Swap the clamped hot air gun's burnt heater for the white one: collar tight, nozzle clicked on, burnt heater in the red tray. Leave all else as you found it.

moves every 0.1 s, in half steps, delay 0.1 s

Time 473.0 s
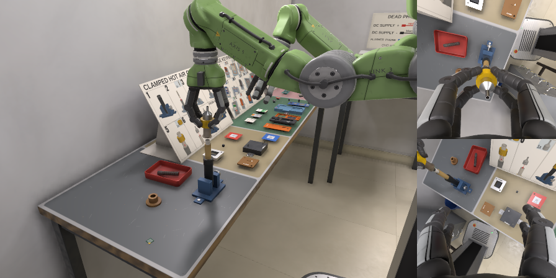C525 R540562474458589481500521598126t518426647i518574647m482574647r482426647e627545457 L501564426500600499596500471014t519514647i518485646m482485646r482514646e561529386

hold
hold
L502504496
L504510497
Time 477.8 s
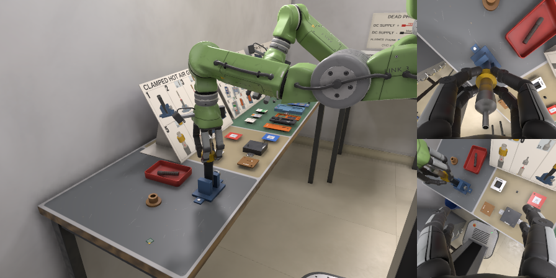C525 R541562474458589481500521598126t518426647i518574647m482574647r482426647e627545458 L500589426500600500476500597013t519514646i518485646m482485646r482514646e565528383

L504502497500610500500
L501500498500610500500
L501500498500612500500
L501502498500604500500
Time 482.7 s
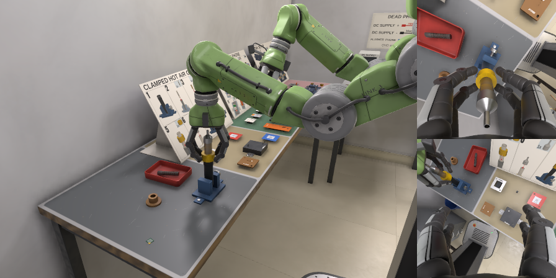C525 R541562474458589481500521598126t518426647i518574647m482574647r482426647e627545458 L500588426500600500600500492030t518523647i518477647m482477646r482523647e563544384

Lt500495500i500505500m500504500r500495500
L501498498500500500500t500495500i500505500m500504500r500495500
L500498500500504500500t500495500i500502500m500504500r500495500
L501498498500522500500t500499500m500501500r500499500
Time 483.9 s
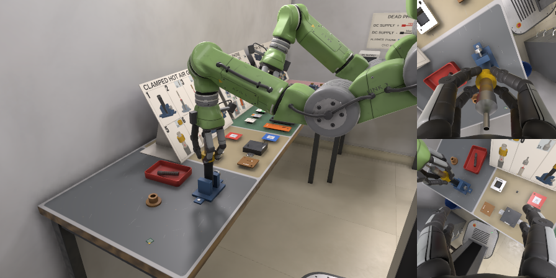C525 R540562474458589481500521598126t518426647i518574647m482574647r482426647e627545458 L500589426500600500542500409013t519513646i518484646m482485646r482515646e564542384

L503498499500608500500i500516494
L502498501500608500500
L503498499500608500500
L503498499500608500500
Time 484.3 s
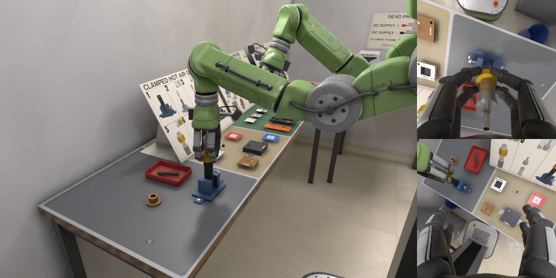C525 R540562474458589481500521598126t518426647i518574647m482574647r482426647e627545458 L500589426500600500467500406013t519513646i518485646m482485646r482515646e564539384

L503498499500608500500
L503498499500608500500
L503498499500608500500
L503498499500608500500
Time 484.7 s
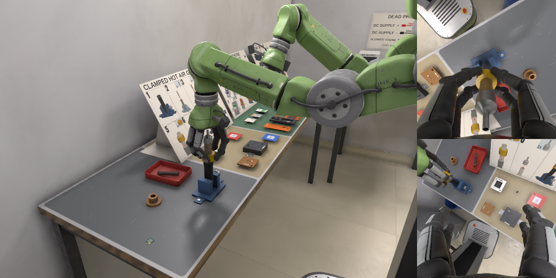C525 R540562474458589481500521598126t518426647i518574647m482574647r482426647e627545458 L500589426500600500410500456013t519513646i518485646m482485645r482515646e564537384

L503498499502608501500
L503498499502608501500
L503498499500608500500
L503498499499608502500
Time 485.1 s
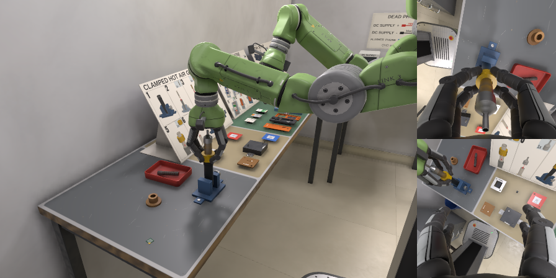C525 R540562474458589481500521598126t518426647i518574647m482574647r482426647e627545458 L500589426500600501409500541013t519513646i518485646m482485645r482515646e565533383

L503498499499608502500
L503498499500608500500
L503498499500608500500
L503498499500608500500
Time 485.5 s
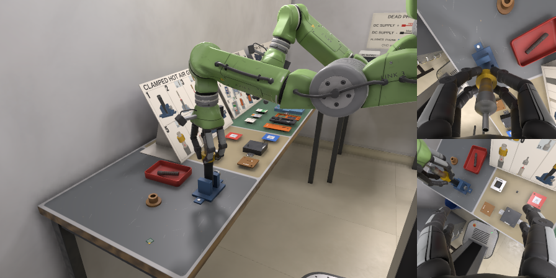C525 R540562474458589481500521598126t518426647i518574647m482574647r482426647e627545458 L500589426500600500454500589013t519513646i518485646m482485645r482515646e565531383

L503498499500608500500
L503498499500608500500
L503498499500608500500
L503498499500608500500
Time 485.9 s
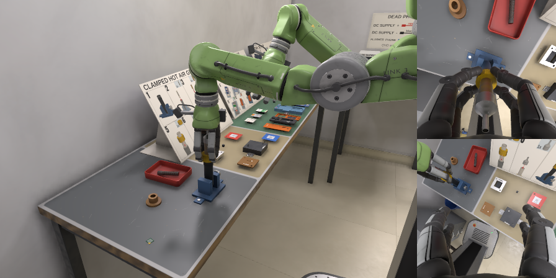C525 R540562474458589481500521598126t518426647i518574647m482574647r482426647e627545458 L500589426500600500530500596013t519513646i518485646m482485645r482515646e565528383

L503498499500602500500
L503498499500566500500
L501496498500526500500
Lt499492497i501513495m501511496r501486495e500470500
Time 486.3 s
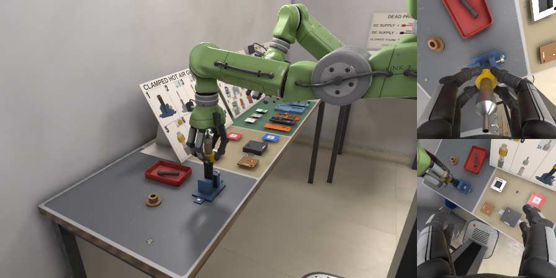C525 R540562474458589481500521598126t518426647i518574647m482574647r482426647e627545458 L500589426500600500582500557013t519513646i518485646m482485646r482515646e565526383

Re499502502 Lt499494498i501511496m501508497r501489496e498472499
Li501511496r501489496
L503498499i501511496m501509497r501488495
Lt500495498i500508497m500507498r500491497
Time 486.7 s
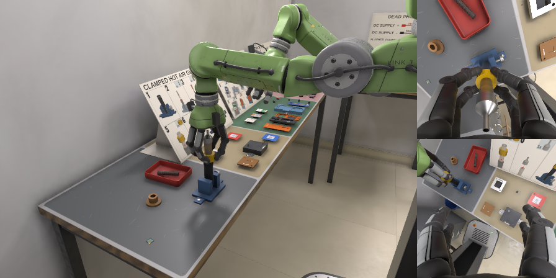C525 R541562474458589481500521598126t518426647i518574647m482574647r482426647e627545458 L500589426500600500583500556014t519514646i518484646m482485646r482515646e565522383

L503498499500502500500t500498499i500503499m500502499r500497499
L501498498500506500500t500501500i500499500m500499500r500501500
Lt500501500i500499500r500501500
L501498498500498500500t500502500i500499500m500498500r500502500
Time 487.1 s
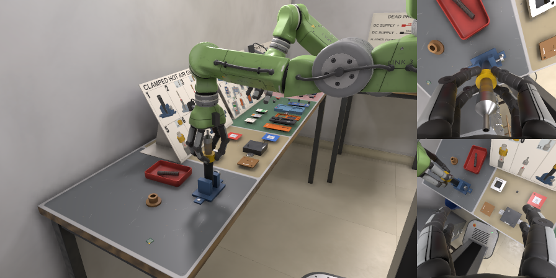C525 R541562474458589481500521598126t518426647i518574647m482574647r482426647e627545458 L500589426500600500584500554017t519515647i518483647m482483646r482517647e565522383

L503498499500478500500t500503500i500498500m500498500r500502500
L503498499500454500500t500507500i500494500m500494500r500506500
L503500499500426500500t500507500i500494500m500492500r500506500
L501500498502404501500i500496500m500495500
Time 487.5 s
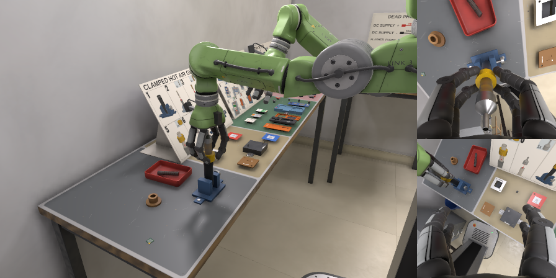C525 R540562474458589481500521598126t518426647i518574647m482574647r482426647e627545458 L501589426500600500570500571025t519520647i518479647m482479646r482520647e565523383

L501498498502394501500m500499500r500502500
L503498499500394500500
L503498499500394500500
L501500498500392500500
